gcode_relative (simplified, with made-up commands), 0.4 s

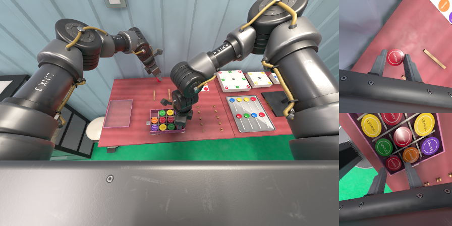R 368 -55 70, 0 0 -100, 98 -20 0, 41. L 709 70 63, 17 -30 -94, -87 -50 0, 37. Base. Head 0 60. Camera 118 0 598, 50 0 -86, 0 -100 0

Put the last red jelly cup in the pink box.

T1 G91 G1 X67.3 Y-30.8 Z12.7 A0.0 B0.0 C-18.0 S101.1
T2 G91 G1 X-61.0 Y2.7 Z27.6 A0.5 B-0.3 C29.2 S36.2
